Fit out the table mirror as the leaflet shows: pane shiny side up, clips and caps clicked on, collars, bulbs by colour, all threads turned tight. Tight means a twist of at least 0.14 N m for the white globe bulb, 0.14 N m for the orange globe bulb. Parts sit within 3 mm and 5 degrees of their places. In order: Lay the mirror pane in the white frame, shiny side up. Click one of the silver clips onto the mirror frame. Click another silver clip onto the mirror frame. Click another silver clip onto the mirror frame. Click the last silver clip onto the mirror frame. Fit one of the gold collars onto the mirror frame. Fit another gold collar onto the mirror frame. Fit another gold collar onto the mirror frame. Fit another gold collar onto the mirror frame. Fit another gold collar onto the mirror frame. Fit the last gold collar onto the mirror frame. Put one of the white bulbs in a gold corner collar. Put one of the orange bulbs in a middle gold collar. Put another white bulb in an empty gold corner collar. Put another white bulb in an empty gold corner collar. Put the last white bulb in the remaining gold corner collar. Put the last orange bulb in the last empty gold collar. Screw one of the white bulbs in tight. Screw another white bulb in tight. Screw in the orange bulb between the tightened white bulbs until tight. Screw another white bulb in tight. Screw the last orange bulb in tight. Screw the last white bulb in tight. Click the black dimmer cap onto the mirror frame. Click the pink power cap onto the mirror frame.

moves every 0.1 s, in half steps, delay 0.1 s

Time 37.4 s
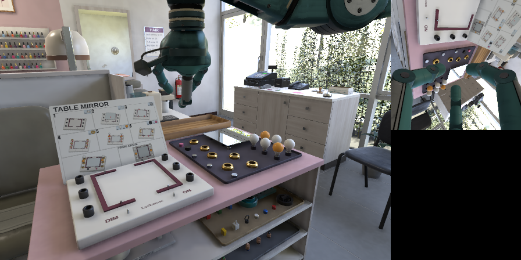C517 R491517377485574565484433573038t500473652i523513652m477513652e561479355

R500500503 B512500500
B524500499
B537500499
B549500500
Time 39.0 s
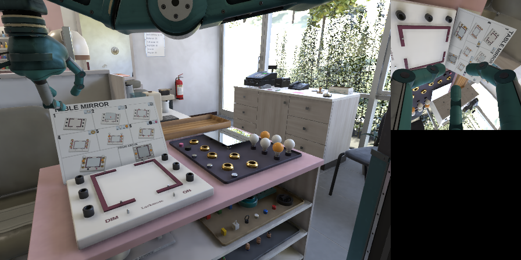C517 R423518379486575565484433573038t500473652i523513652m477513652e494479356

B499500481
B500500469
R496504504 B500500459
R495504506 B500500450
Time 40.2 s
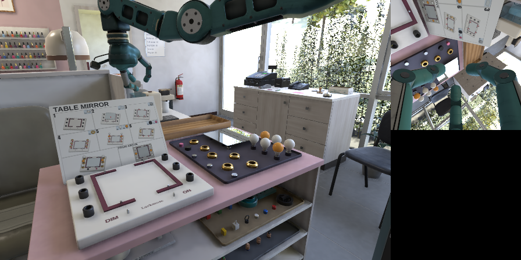C517 R452518455516574565518433572038t500473652i523513652m477513652e503479400

R502498501 B500500415
R502498500500500500500 B500500419
B500500422
R498500498 B500500427
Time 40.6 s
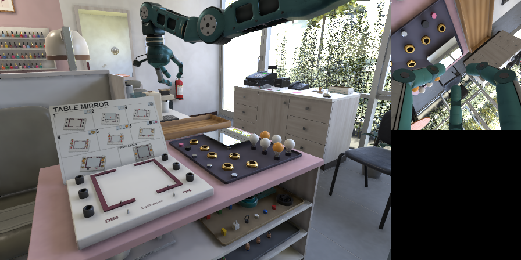C517 R479517487531575559535433566038t500473652i523513652m477513652e515478422

B500500434
B500500441
R500500498 B500500450
B500500459
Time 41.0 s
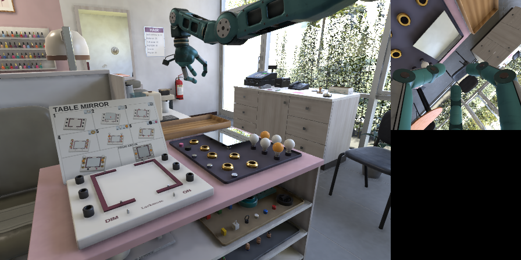C517 R506517508542575551548433557038t500473652i523513652m477513652e531479439

R498500498 B500500468
B500500479
R495500497 B500500489
hold
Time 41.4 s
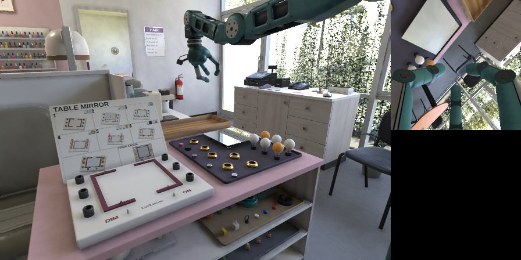C517 R516517513546575548551433554038t500473652i523513652m477513652e537478443

hold
hold
hold
hold
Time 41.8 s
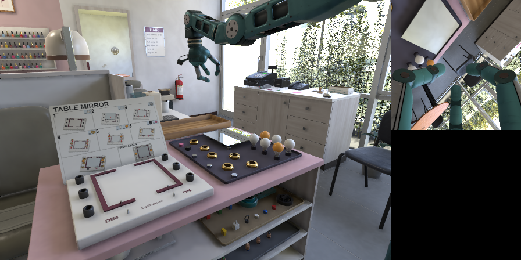C517 R516518513546574548551433554038t500473652i523513652m477513652e537479443

E496500
E477500
E446499
E410498
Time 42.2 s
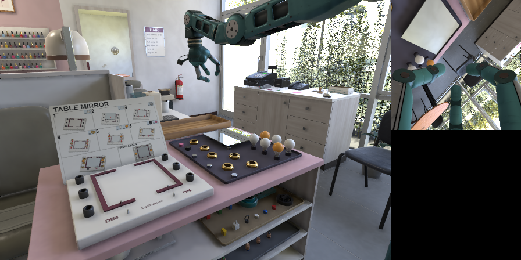C517 R516518513546574548551433554038t500473652i523513652m477513652e537479443

E383498
E371498
E377498
E401499
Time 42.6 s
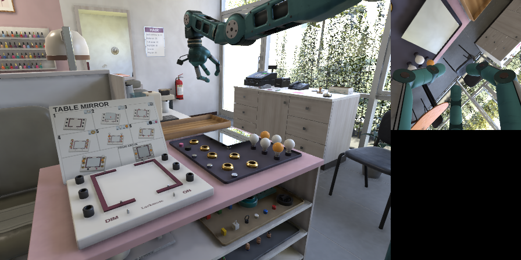C517 R516518513546574548551433554038t500473652i523513652m477513652e537479443

E437499
hold
hold
hold
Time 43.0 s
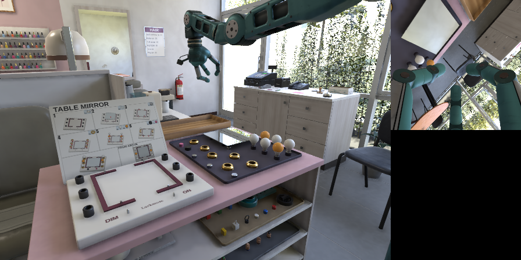C517 R516518513546574549551433554038t500473652i523513652m477513652e537479443

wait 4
R500504500
R500512500e500512500
R500522500e500524500
R500530500e500532500
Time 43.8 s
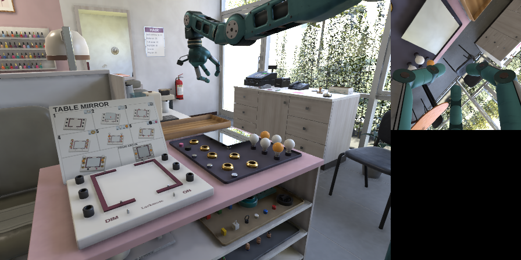C517 R516519513546574549551433554038t500473652i523513652m477513652e537479443

R500536500e500538500
R500546500e500544500
R500554500e501550498
R500554500e501550498
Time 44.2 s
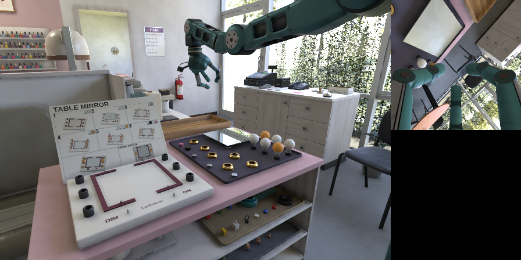C517 R516528513546575548551433554038t500473652i523513652m477513652e537490443

R500550500e500548500
R500546500e500546500
R500542500e500542500
R500538500e500540500
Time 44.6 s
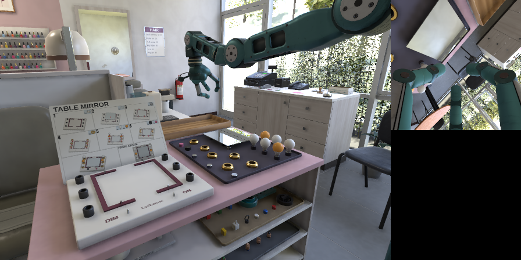C517 R516537513546574548551433554038t500473652i523513652m477513652e537497443

R500540500e500542500
R500544500e500544500
R500544500e500544500
R500546500e500544500
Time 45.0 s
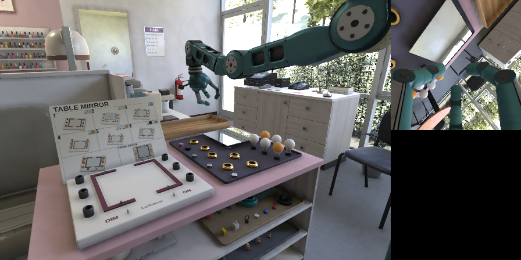C517 R516547513546574548551433554038t500473652i523513652m477513652e537508443

R500542500e500544500
R500544500e500546500
R500546500e500548500
R500548500e500548500
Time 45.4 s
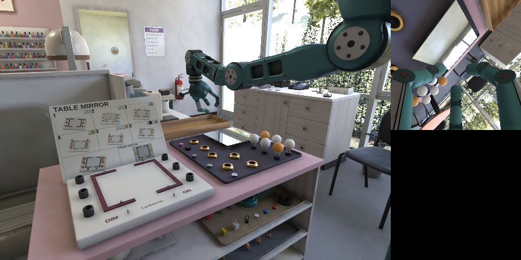C517 R516556513546574549551433554038t500473652i523513652m477513652e537518443

R500548500e500548500
R500546500e500546500
R500546500e500546500
R500544500e500546500
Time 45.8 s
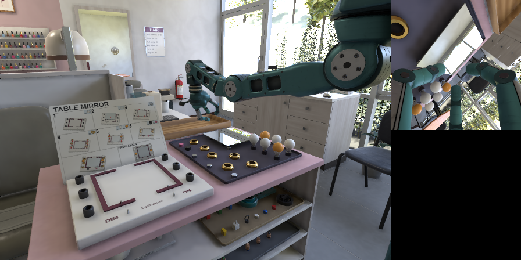C517 R516566513546574548551433554038t500473652i523513652m477513652e537527443

R500546500e500546500
R500544500e500546500
R500546500e500546500
R500546500e500548500
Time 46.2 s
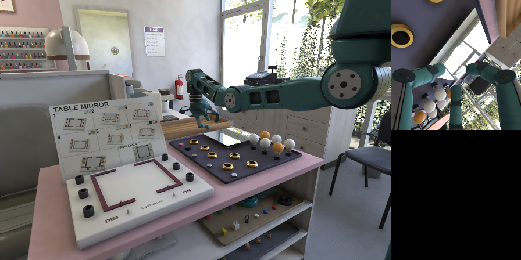C517 R516574513546574549551433554038t500473652i523513652m477513652e537534443

R500548500e500548500
R500544500e500546500
R500538500e500542500
R500530500e499536502
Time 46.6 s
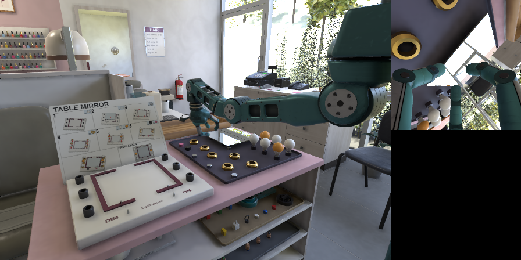C517 R516585513546574549551433554038t500473652i523513652m477513652e537546443

R500520500
R501512498
hold
R501504498
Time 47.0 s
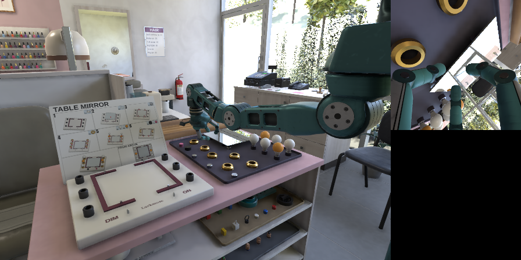C517 R516588513546574549551433554038t500473652i523513652m477513652e537549443

hold
hold
R511512509500502500500
R522524517500504500500
R529530522499504502500
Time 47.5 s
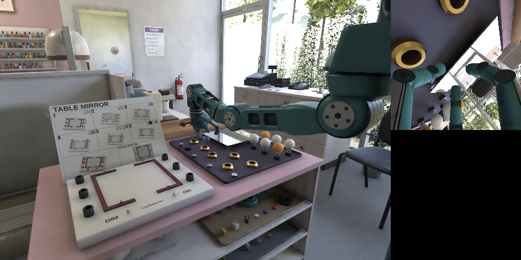C517 R517590514546574548552433554038t500473652i523513652m477513652e538549444

R527530520496500502500
R524528518494496506500
R523524515494494506500
R525518517500496500500
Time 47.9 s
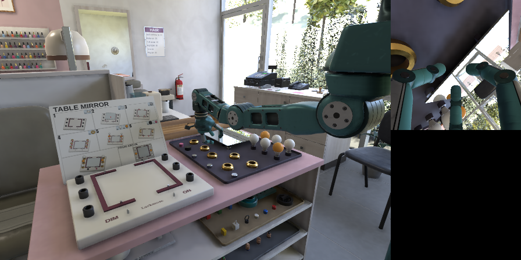C517 R523596518544577546553436556038t500473652i523513652m477513652e542550447

R527512518507502493500
R527506518513508487500
R525500517517510482500
R522498514515510484500
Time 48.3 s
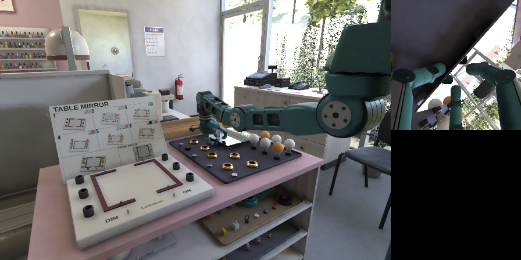C517 R528598522550572549551430551038t500473652i523513652m477513652e543552446

R515498510512508489500
hold
hold
Rt500501500
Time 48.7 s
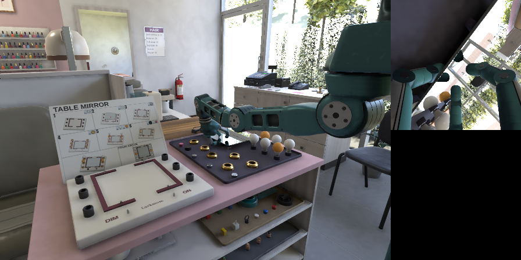C517 R531597523556565551548424544038t500472652i523513652m477513652e542552446

R502500501
hold
hold
R502500501
hold
R502500501
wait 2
Ri498499500m502499500
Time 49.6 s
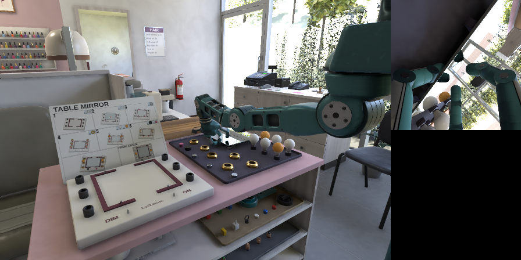C517 R532597524556565551548424544038t500473653i523513652m477513652e542552446

Ri496498500m504498500
hold
Ri496498500m504498500
Ri496498500m504498500
Ri496498500m504498500
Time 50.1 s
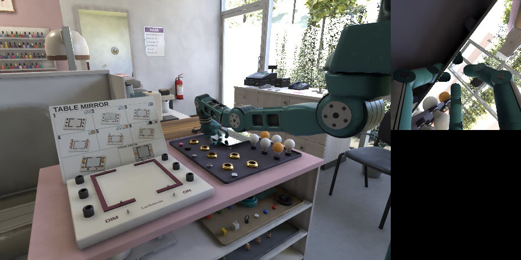C517 R532597524556565551548424544031t500473653i519511652m481511652e542552446

Ri496498500m504498500
Ri496498500m504498500
Ri496498500m504498500
Ri496498500m504498500
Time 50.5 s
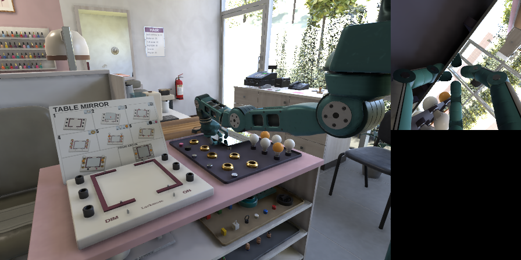C517 R532597524556565551548424544024t500473653i514508652m486508652e542552446

Ri496497500m504497500
Ri496497500m504497500
Ri495497500m505497500
Ri495497500m505497500
